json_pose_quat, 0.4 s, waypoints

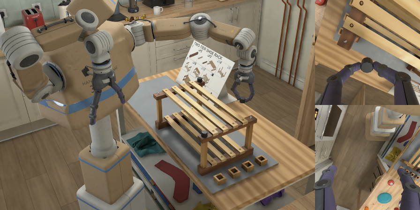R 283 -200 527, 0 0 -100, 0 100 0, 126, tips 0 -74 146, 0 74 147. L 481 468 286, 0 0 -100, -100 -8 0, 20, tips 0 18 145, 0 -19 146. Base. Camera 1023 -901 1161, -51 68 -53, 81 58 -5
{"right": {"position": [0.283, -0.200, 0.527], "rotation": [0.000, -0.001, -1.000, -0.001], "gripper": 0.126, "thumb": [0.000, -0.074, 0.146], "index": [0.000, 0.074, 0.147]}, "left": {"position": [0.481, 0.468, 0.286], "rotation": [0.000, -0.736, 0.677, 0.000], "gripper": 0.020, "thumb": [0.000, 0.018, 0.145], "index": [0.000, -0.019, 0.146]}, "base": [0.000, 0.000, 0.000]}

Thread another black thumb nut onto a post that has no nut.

{"right": {"position": [0.284, -0.200, 0.527], "rotation": [0.000, -0.001, -1.000, 0.000]}, "left": {"gripper": 0.005, "thumb": [0.000, -0.013, 0.129], "index": [0.000, 0.026, 0.116]}, "base": [0.043, -0.022, -0.008]}
